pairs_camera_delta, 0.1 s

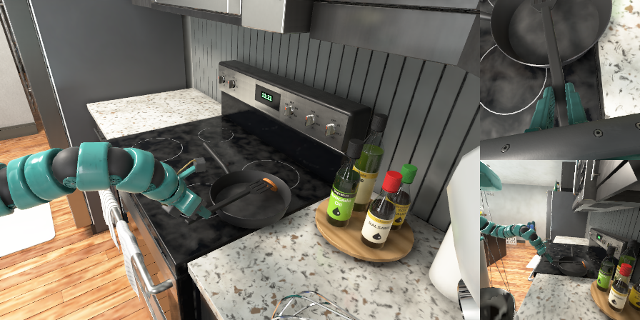R -95 130 754, 42 48 77, 69 38 -61, 17. Camera 561, 3 -87 -50

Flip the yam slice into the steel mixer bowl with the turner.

position x=+0 y=-2 z=-2 rotation rx=-0.6 ry=-0.3 rz=+0.3 grip=-17
